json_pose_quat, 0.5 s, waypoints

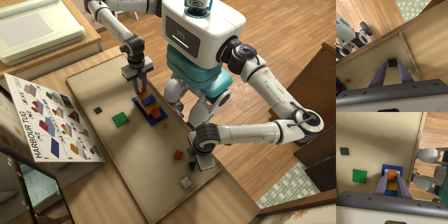R 347 -39 84, 0 0 -100, -100 8 0, 31. L 384 380 54, 0 -1 -100, 39 92 -1, 42. Base. Camera 638 489 816, -36 -40 -84, -77 64 2
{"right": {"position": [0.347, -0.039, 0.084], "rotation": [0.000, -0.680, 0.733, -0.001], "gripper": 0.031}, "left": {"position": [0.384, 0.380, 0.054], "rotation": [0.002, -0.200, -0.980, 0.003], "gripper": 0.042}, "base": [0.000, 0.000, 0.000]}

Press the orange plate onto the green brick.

{"right": {"position": [0.347, -0.035, 0.080], "rotation": [0.002, -0.679, 0.734, 0.001], "gripper": 0.001}, "left": {"rotation": [0.001, -0.200, -0.980, 0.002]}}
